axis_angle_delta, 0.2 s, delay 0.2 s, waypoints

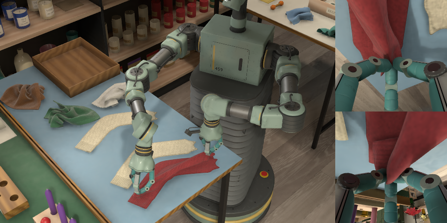R 732 -101 54, 40 6 -91, 31 93 20, 2, tips 0 -10 145, 7 4 143, -8 4 143. L 433 55 54, 1 0 -100, -40 -92 0, 0, tips 0 11 144, 6 -4 143, -5 -2 142. Base. Camera 1600 472 1315, -68 -35 -65, -44 90 -2

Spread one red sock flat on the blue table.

right position: -0.7 -2.5 0.6; rotation: 0.03 -0.12 -0.99 0.3; gripper: 0.0; thumb: 0.0 1.2 -0.6; index: -1.4 -0.8 -0.9; middle: 1.4 -0.8 -0.9
left position: -0.7 -2.7 0.7; rotation: 0.08 0.07 0.99 0.4; thumb: 0.0 -1.1 -0.6; index: -1.2 0.7 -0.7; middle: 1.1 0.6 -0.7
base: 0.0 0.0 0.1
